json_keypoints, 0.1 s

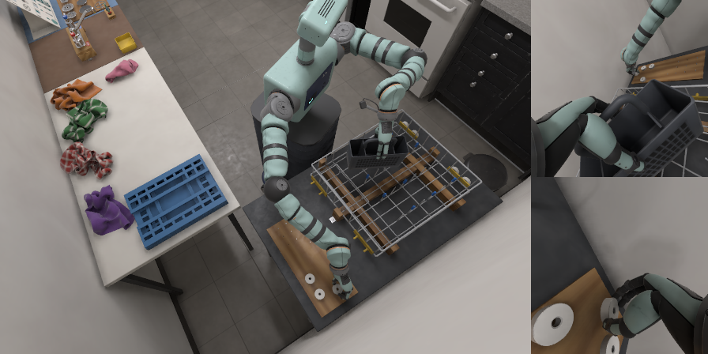R 582 -582 912, -12 -31 -94, 93 -36 0, 29, tips 13 18 104, 21 60 106, 5 59 105. L 430 -122 1154, 0 0 -100, -62 78 0, 72, tips 12 3 104, 19 -83 106, 5 -80 106. Base. Camera 529 -771 2101, -34 30 -89, 79 61 -10
{"right": {"points": [596.6, -545.7, 1025.0, 559.5, -573.6, 911.6, 605.3, -591.1, 911.6], "thumb": [12.6, 18.3, 104.1], "index": [21.2, 60.3, 105.7], "middle": [4.7, 59.3, 105.3]}, "left": {"points": [430.1, -122.6, 1274.4, 400.9, -86.4, 1154.5, 458.6, -158.5, 1154.2], "thumb": [12.5, 3.1, 104.5], "index": [19.2, -83.4, 106.1], "middle": [5.4, -80.4, 105.7]}, "base": [0.0, 0.0, 0.000]}

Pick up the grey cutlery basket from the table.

{"right": {"points": [592.2, -547.8, 1049.9, 565.4, -565.6, 933.1, 597.2, -578.2, 932.7], "thumb": [14.7, 37.5, 98.9], "index": [19.3, 49.0, 103.2], "middle": [4.7, 49.7, 102.1]}, "left": {"points": [429.7, -122.5, 1275.0, 405.1, -92.0, 1155.1, 453.7, -152.8, 1154.9], "thumb": [13.6, -14.0, 105.9], "index": [18.8, -78.5, 107.0], "middle": [5.5, -73.4, 105.3]}, "base": [0.1, 0.1, 0.001]}
